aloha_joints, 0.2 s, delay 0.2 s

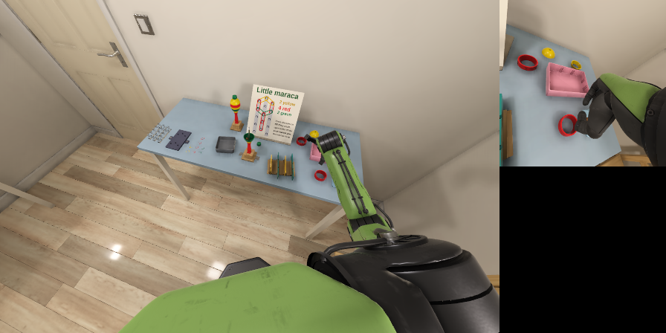R joints 13 33 97 -93 60, 492 -443 110, -3 -1 -100, 45 -89 0, 7, tips 17 31 106, 18 63 108, 6 43 74, -10 40 66. Torso joints 749. Base. Head -12 55. Camera 121 -15 713, 56 -12 -82, -21 -98 0
[0.220, 0.580, 1.687, -1.622, 1.042, 0.07, 0.017, 0.031, 0.106, 0.018, 0.063, 0.108, 0.006, 0.043, 0.074, -0.010, 0.040, 0.066, 0.749, 0.000, 0.000, 0.000, -0.210, 0.959]

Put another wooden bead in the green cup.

[0.161, 0.645, 1.568, -1.548, 0.993, 0.07, 0.017, 0.031, 0.107, 0.018, 0.062, 0.108, 0.006, 0.043, 0.074, -0.010, 0.040, 0.066, 0.749, 0.000, 0.000, 0.000, -0.211, 0.959]
